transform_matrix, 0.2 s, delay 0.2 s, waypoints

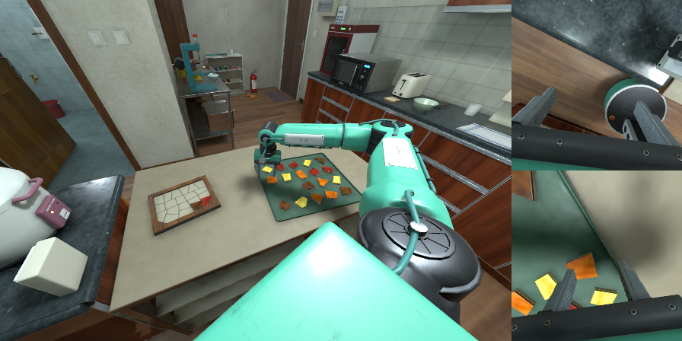R 546 -441 888, 0 0 -100, 69 73 0, 59. L 498 464 1057, 0 0 -100, 0 -100 0, 110. Base. Head -37 42. Camera 121 -51 1428, 59 -45 -67, -61 -79 0
right matrix: -0.728 0.686 0.000 0.546 0.686 0.728 -0.001 -0.441 -0.001 -0.001 -1.000 0.888; gripper: 0.059
left matrix: 1.000 0.002 -0.001 0.498 0.002 -1.000 -0.002 0.464 -0.001 0.002 -1.000 1.057; gripper: 0.110
base: 0.000 0.000 0.000
head: -0.654 0.736

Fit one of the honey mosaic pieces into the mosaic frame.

right matrix: -0.790 0.613 -0.001 0.539 0.613 0.790 -0.001 -0.476 0.000 -0.001 -1.000 0.866
left matrix: 1.000 0.002 0.000 0.498 0.002 -1.000 -0.001 0.464 0.000 0.001 -1.000 1.057
head: -0.642 0.737
